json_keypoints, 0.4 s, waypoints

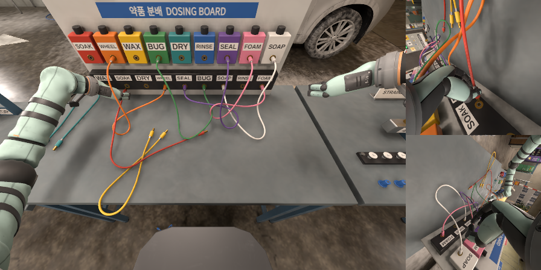R 496 -305 1076, 80 -1 -59, -18 95 -27, 0, tips 15 32 90, 16 48 92, 5 37 62. L 667 340 916, 80 4 -60, 16 95 28, 5, tips 16 -37 103, 15 -55 94, 3 -54 107. Base. Head 0 45. Camera 155 0 1328, 59 0 -81, 0 -100 0
{"right": {"points": [399.6, -304.0, 1146.9, 498.0, -314.9, 1078.3, 494.3, -295.9, 1073.0], "thumb": [14.7, 31.6, 90.1], "index": [15.7, 47.7, 91.6], "middle": [5.4, 36.6, 62.4]}, "left": {"points": [570.6, 335.5, 987.7, 669.0, 351.6, 919.7, 664.9, 328.0, 912.8], "thumb": [15.9, -37.0, 102.8], "index": [14.7, -55.0, 93.5], "middle": [3.0, -54.0, 107.1]}, "base": [0.0, 0.0, 0.000], "head": [0.000, 0.785]}

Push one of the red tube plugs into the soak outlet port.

{"right": {"points": [399.5, -304.0, 1146.9, 497.9, -314.8, 1078.4, 494.2, -295.9, 1073.0], "thumb": [14.7, 30.8, 90.3], "index": [15.7, 47.9, 91.7], "middle": [5.3, 36.7, 62.9]}, "left": {"points": [576.9, 344.2, 988.5, 676.1, 351.3, 920.6, 671.7, 332.6, 915.3], "thumb": [16.7, -64.0, 85.3], "index": [15.4, -47.1, 91.7], "middle": [4.1, -41.1, 101.9]}, "base": [0.1, -0.1, 0.000]}
